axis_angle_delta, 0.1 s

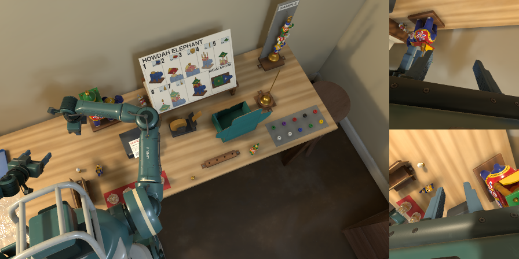R 523 -94 979, 4 13 -99, 93 -37 -1, 36. L 466 83 1016, 63 -43 -65, 56 83 0, 76. Base. Camera -172 -271 2325, 32 -18 -93, -45 -89 2

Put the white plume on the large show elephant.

right position: -2.7 2.3 -4.4; rotation: 0.24 -0.05 0.97 8.3
left position: -2.6 5.1 -0.6; rotation: 0.59 0.81 0.00 6.1
